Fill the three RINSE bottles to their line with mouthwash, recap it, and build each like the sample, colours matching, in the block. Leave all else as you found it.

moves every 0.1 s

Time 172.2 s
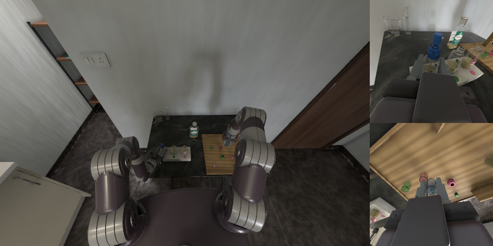C549 R578702371501600501596499472026e566587332 L464700364541519589591501458039e438621319 E494549

R449485494499487501500
R449485494499487501500
R450485494500488501500
R450485494500488501500
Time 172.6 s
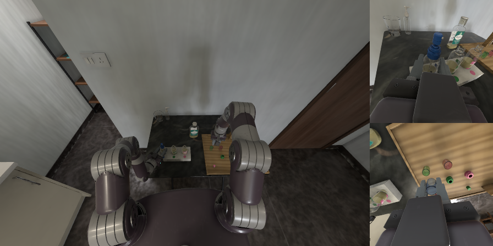C549 R559696369501600500599499488026e552580331 L464700364541519589591501458039e438621319 E494549

R449485494500487501500
R449485494499487501500
R449485495499488501500
R450485495500488501500
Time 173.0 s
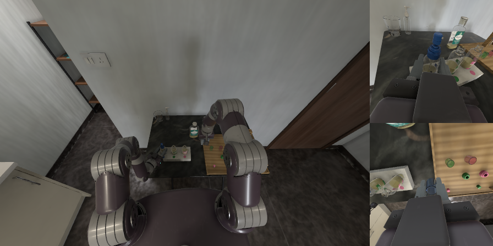C549 R535689367501600500600499509026e539574328 L464700364541519589591500458039e438621319 E494549

R450486494500487501500
R449485494500487501500
R449485494500488501500
R450485494499488501500
